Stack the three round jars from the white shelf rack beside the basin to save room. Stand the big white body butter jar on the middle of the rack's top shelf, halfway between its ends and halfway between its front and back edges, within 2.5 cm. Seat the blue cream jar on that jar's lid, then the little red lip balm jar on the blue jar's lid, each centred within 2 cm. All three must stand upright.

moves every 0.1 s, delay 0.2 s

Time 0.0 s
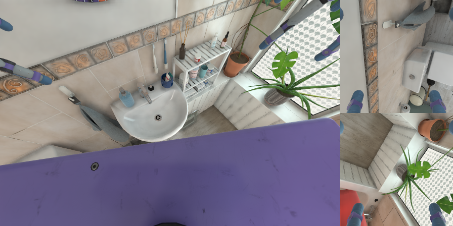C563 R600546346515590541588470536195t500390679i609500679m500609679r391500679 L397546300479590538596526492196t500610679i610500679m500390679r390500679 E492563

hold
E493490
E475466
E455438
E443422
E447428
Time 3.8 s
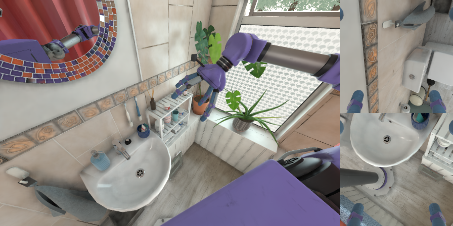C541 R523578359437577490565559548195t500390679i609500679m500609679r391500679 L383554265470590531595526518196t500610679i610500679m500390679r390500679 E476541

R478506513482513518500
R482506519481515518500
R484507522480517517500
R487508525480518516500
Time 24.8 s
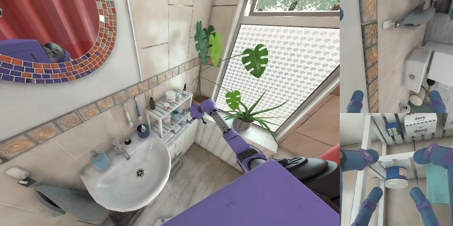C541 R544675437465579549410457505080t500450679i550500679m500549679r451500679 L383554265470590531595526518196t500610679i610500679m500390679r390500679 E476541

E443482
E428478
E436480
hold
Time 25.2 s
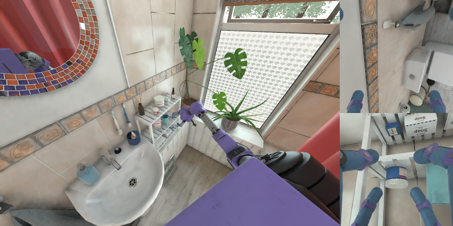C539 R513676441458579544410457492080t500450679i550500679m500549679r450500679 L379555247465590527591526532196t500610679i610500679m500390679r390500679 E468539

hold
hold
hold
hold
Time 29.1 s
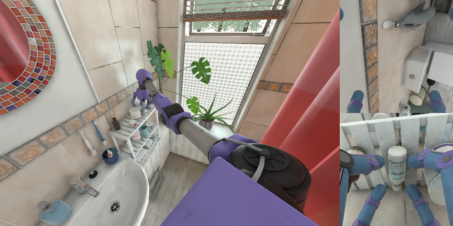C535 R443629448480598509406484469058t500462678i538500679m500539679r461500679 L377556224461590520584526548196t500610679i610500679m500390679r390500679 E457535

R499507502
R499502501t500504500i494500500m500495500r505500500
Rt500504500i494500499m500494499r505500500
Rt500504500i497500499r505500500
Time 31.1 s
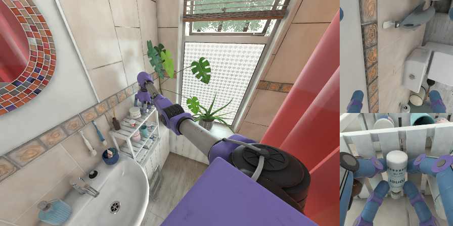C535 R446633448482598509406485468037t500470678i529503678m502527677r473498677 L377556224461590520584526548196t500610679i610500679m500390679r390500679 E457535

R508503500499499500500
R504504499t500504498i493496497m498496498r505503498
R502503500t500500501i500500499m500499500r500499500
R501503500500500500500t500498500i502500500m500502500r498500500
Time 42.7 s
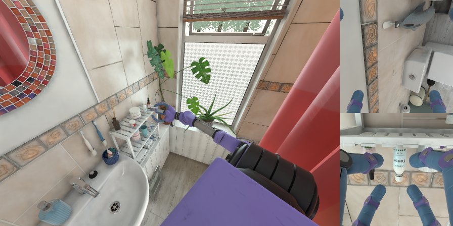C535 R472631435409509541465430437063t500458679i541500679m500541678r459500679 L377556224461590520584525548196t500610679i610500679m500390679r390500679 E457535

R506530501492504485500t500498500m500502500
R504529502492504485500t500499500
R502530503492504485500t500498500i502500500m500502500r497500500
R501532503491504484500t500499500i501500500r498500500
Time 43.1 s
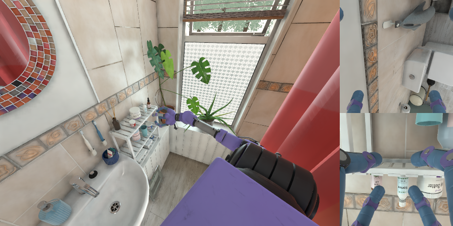C535 R476645435416532543448434447069t500456679i544500679m500544679r456500679 L377556224461590520584526548196t500610679i610500679m500390679r390500679 E457535

R500532504491505484500t500497500i503500500m500503500r497500500
R499532505490505484500t500499500i501500500m500501500r499500500
R498531505490505484500t500497500i503500500m500503500r497500500
R496530505490505485500t500499500i501500500m500501500r499500500
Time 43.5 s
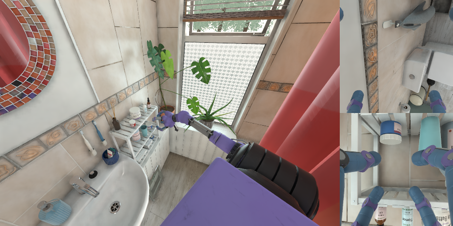C535 R476659437428554543431441458073t500453679i546500679m500546679r454500679 L377556224461590520584526548196t500610679i610500679m500390679r390500679 E457535

R496528504491505486500t500498500i502500500m500503500r497500500
R496524504492504488500r498500500
R497519503494503490500
R497514502495502493500i501500500
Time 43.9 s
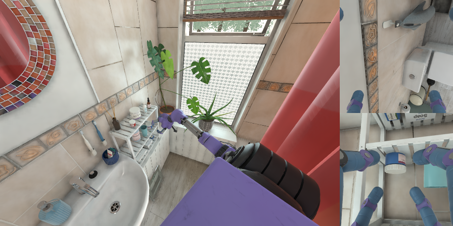C535 R476672439443573538418451470078t500451679i548500679m500549679r451500679 L377556224461590520584526548196t500610679i610500679m500390679r390500679 E457535

R498508501497502495500
R499503501
hold
R500500500
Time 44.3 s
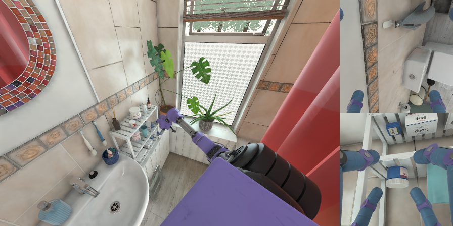C535 R475677439451579535413457476079t500451679i549500679m500550679r450500679 L377556224461590520584526548196t500610679i610500679m500390679r390500679 E457535

hold
R498500500
R495501504500500501500
R489502508501500502500m500499500r501500500
R482503513502500504500
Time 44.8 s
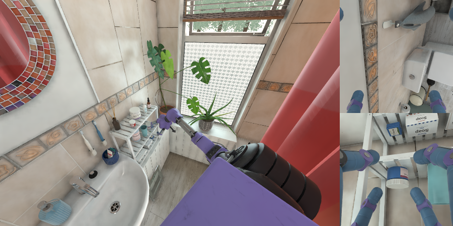C535 R475677440451580536413457476079t500451679i549500679m500550679r450500679 L377556224461590520584526548196t500610679i610500679m500390679r390500679 E457535

R478505516503500504500
R476506517503501503500i499500500
R476506516502501502500
R477505514502500502500
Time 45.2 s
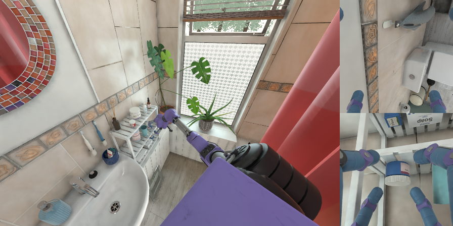C535 R467679446447576537415454474078t500451679i549500679m500549679r451500679 L377556224461590520584526548196t500610679i610500679m500390679r390500679 E457535

R480505513
R483505511500500499500
R485504509499500497500t500502500i498500500m500498500r502500500
R488504508498500496500t500501500i499500500m500499500r501500500
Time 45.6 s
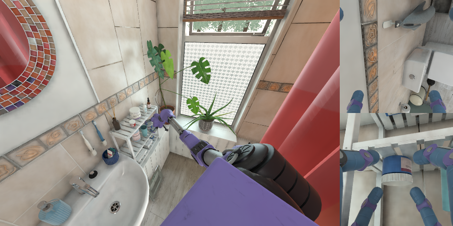C535 R458681451445574538416452473078t500451679i549500679m500549679r451500679 L377556224461590520584526548196t500610679i610500679m500390679r390500679 E457535

R491504508498500496500t500501500i498500500m500499500r502500500
R493503507498500497500t500501500i499500500m500499500r501500500
R494503504498500497500t500505500i495500500m500495500r505500500
R496503502t500505500i495500500r505500500
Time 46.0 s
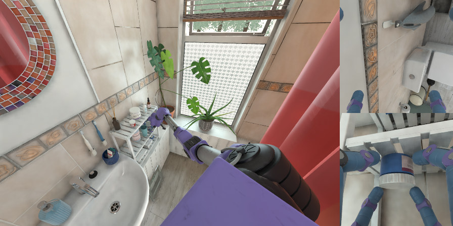C535 R453683455449578536414456474076t500452679i547500679m500548679r453500679 L377556224461590520584526548196t500610679i610500679m500390679r390500679 E457535

Rt500505500i495500500m500495500r505500500
Rt500505500i495500500m499500500r502500500
R501501500t500505500i495500500m500501500r500500499
Rt500502499i496500498m500495498r505500498
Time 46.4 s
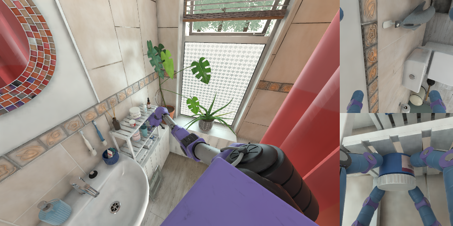C535 R452684456450580535413457475067t500458679i542500679m500544679r457500679 L377556224461590520584526548196t500610679i610500679m500390679r390500679 E457535

Rt500506497i489499496m500486496r514500496
Rt500511495i483499493m500479493r521500493
Rt500512495i481499492m500479492r521500492
Rt500512495m499481493r519501493
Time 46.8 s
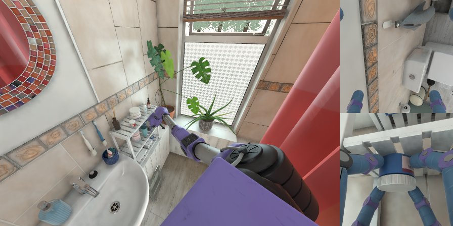C535 R452684456450580535413457475063t500460678i540501679m500543678r458500679 L377556224461590520584526548196t500610679i610500679m500390679r390500679 E457535

Rm498484495r516502494
Ri482498493
R502499498i482497493m498485494
R505496496
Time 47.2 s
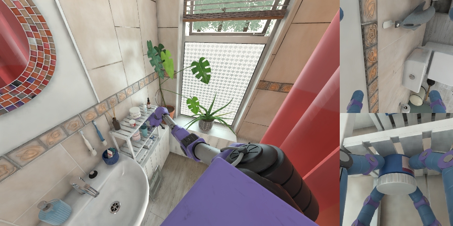C535 R452684456451580535413457475059t500461678i539501678m501540678r461499678 L377556224461590520584526548196t500610679i610500679m500390679r390500679 E457535

R510495494
R513495492
R515497490
R515497490
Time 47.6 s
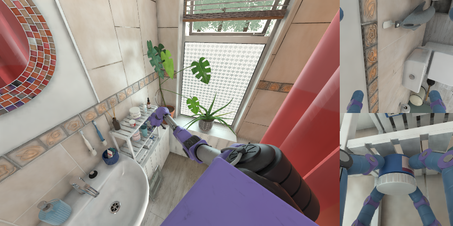C535 R455683454451580535413457475059t500461678i539501678m501539678r461499678 L377556224461590520584526548196t500610679i610500679m500390679r390500679 E457535

R517496490
R519492487i482496493r516503494
R522486484
R524481480
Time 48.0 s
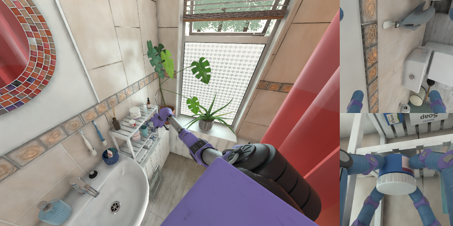C535 R462681449451580535413457475059t500461678i539501678m501539678r461499678 L377556224461590520584525548196t500610679i610500679m500390679r390500679 E457535

R524473478
R522465477
R518458478
R513456480499500499500
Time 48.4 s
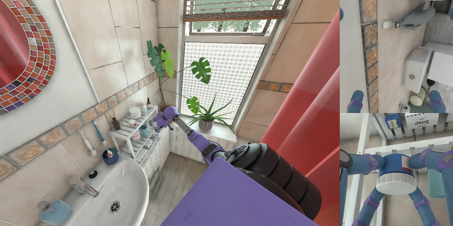C535 R471672441451579536413457475059t500461678i539500678m501539678r461499678 L377556224461590520584525548196t500610679i610500679m500390679r390500679 E457535

R507454482498500499500
R502454484498501498500i482495493
R497452486498501498500
R492451487498502498500
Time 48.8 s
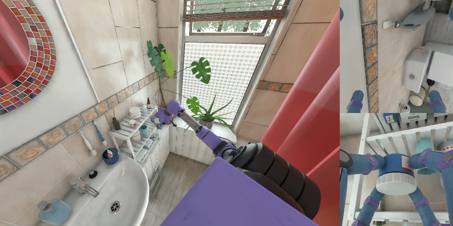C535 R476654432452580535412458476059t500461678i539500678m501539678r461499678 L377556224461590520584525548196t500610679i610500679m500390679r390500679 E457535

R489451489498502498500
R485450490498503498500
R479450492497503498500t500512495i482495492m496486495
R474450493497503498500
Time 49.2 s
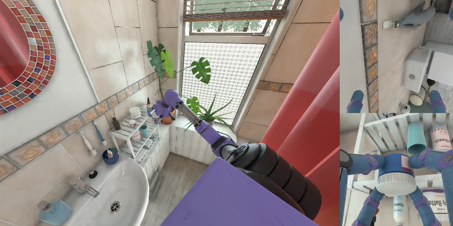C535 R473634427456582535410460480059t500461678i539500678m501539677r461500678 L377556224461590520584526548196t500610679i610500679m500390679r390500679 E457535

R468453495498503498500
R464457497498504497500
R459466499498504497500
R456476502499503498500
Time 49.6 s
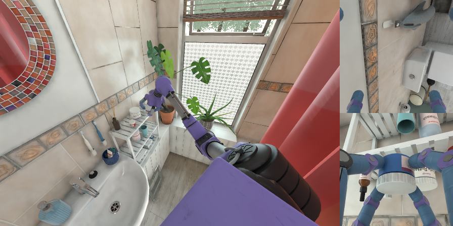C535 R462615424459585535409462485059t500461678i539500678m501539677r461499678 L377556224461590520584526548196t500610679i610500679m500390679r390500679 E457535

R457487504499503499500
R459494506
R465499507
R473501507501501500500
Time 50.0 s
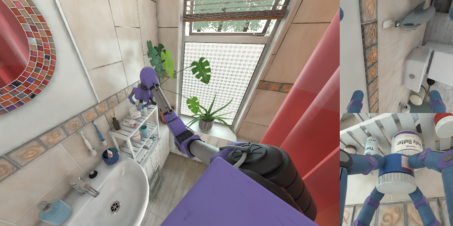C535 R446607425463586534407464490059t500461678i539500678m501539677r461499678 L377556224461590520584526548196t500610679i610500679m500390679r390500679 E457535

R484501505
hold
hold
hold
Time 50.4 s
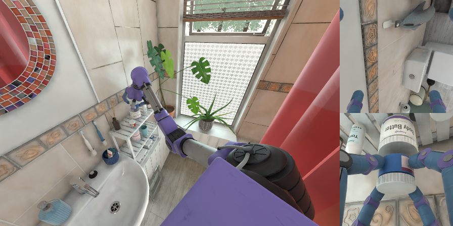C535 R436607427464587534407465491059t500461678i539500678m501539677r461499678 L377556224461590520584526548196t500610679i610500679m500390679r390500679 E457535

R499500500i482494492m496486495
R499503500
R498505500499500499500
R498507500
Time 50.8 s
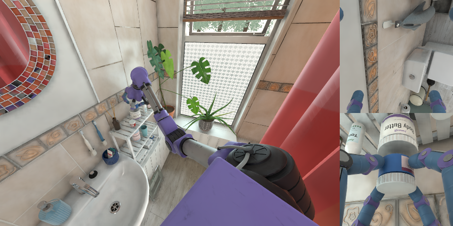C535 R436607427463586535407464491059t500461678i539500678m501539677r461499678 L377556224461590520584526548196t500610679i610500679m500390679r390500679 E457535

R497507500498500498500
R498508500
R498506500
R499506500
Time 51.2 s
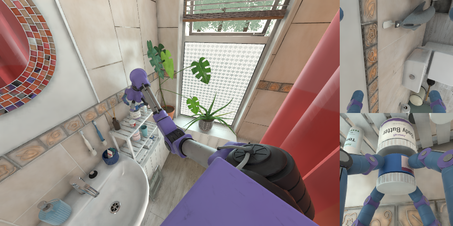C535 R435610427465588533406466492059t500461678i539500678m501539677r461499678 L377556224461590520584526548196t500610679i610500679m500390679r390500679 E457535

R499505500t500509497i486496495m496490497r512502496
Rt500503499i495498498m499496499r504501499
Rt500499500i501500500m500501500r499500500
Rt500497500i503500500m500503500r497500500
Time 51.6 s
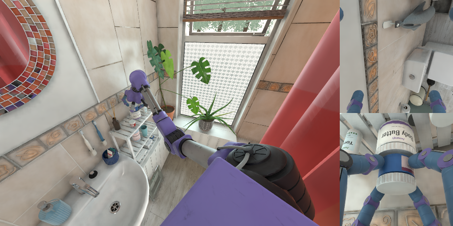C535 R435613427465588533406466492059t500460678i539500678m501539678r461499678 L377556224461590520584526548196t500610679i610500679m500390679r390500679 E457535

Rt500496500i504500500m500504500r496500500
hold
Ri503500500
Rt500499500i502500500m499502500r498501500
Rt500499500i502500500
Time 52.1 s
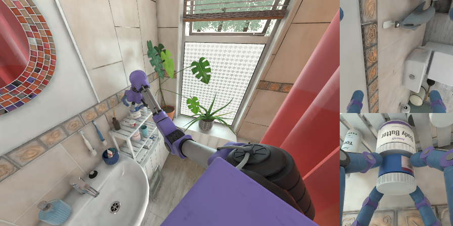C535 R435613427465588533406466492068t500456678i544500678m501544678r456499678 L377556224461590520584526548196t500610679i610500679m500390679r390500679 E457535

Rt500498500r498500500
Rm499501501
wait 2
R502495498
R503490496
R504488495
